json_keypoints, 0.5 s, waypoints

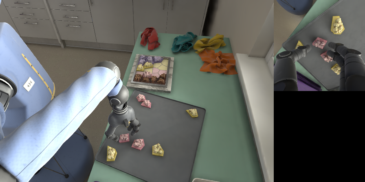R 590 -292 60, 0 0 -100, 90 43 0, 53, tips 0 -39 176, 15 37 178, -15 37 178. Base. Camera 635 -766 835, 3 69 -73, 100 -8 -3
{"arm": {"points": [590.8, -292.1, 180.0, 557.3, -308.1, 60.2, 623.2, -276.3, 59.8], "thumb": [0.0, -38.8, 176.5], "index": [15.2, 36.8, 177.8], "middle": [-15.2, 36.9, 178.3]}, "base": [0.0, 0.0, 0.000]}

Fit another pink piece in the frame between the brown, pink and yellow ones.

{"arm": {"points": [588.9, -291.0, 161.6, 556.2, -307.5, 41.5, 622.1, -275.0, 41.6], "thumb": [0.0, -38.5, 176.4], "index": [15.2, 36.3, 177.7], "middle": [-15.2, 36.8, 178.3]}, "base": [0.0, 0.1, 0.000]}
